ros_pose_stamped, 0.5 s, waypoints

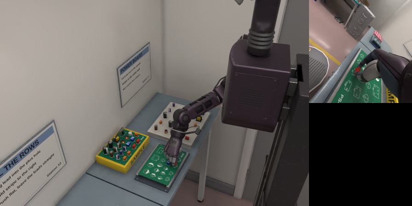R 296 -57 841, 0 1 -100, 13 99 1, 5, tips 14 27 104, 14 51 105, 6 38 53, -9 35 47, -18 35 42. Base. Camera 63 790 1792, 28 -76 -59, -94 -33 -3
pose: {position: {x: 0.2959, y: -0.0572, z: 0.8413}, orientation: {x: -0.067, y: -0.998, z: -0.006, w: 0.002}}
gripper: {position: 0.0051}
thumb: {thumb_x: 0.0138, thumb_y: 0.0267, thumb_z: 0.1043}
index: {index_x: 0.0137, index_y: 0.0513, index_z: 0.1054}
middle: {middle_x: 0.0058, middle_y: 0.0376, middle_z: 0.0531}
ring: {ring_x: -0.0086, ring_y: 0.0353, ring_z: 0.0471}
little: {little_x: -0.0183, little_y: 0.0350, little_z: 0.0424}
base: {forward: 0.0000, left: 0.0000, turn_left: 0.000}

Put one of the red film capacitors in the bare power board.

pose: {position: {x: 0.2961, y: -0.0563, z: 0.8399}, orientation: {x: -0.067, y: -0.998, z: -0.006, w: 0.002}}
gripper: {position: 0.0000}
thumb: {thumb_x: 0.0167, thumb_y: 0.0498, thumb_z: 0.0953}
index: {index_x: 0.0172, index_y: 0.0284, index_z: 0.0953}
ring: {ring_x: -0.0087, ring_y: 0.0355, ring_z: 0.0471}
little: {little_x: -0.0180, little_y: 0.0350, little_z: 0.0423}
